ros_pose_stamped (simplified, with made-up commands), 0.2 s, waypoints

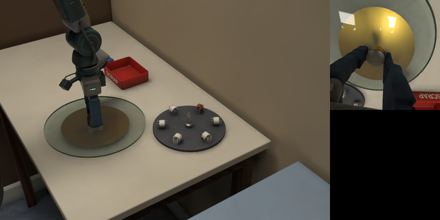R 449 156 33, -1 0 -100, -5 100 0, 43. Base. Camera 375 -898 777, 22 79 -58, 96 -28 -2
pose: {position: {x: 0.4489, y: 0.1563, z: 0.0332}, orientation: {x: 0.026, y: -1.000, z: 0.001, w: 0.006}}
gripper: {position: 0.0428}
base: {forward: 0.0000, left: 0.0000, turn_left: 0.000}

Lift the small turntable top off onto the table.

pose: {position: {x: 0.4480, y: 0.1559, z: 0.0309}, orientation: {x: 0.027, y: -1.000, z: -0.001, w: 0.006}}
gripper: {position: 0.0330}
base: {forward: 0.0003, left: -0.0008, turn_left: 0.000}
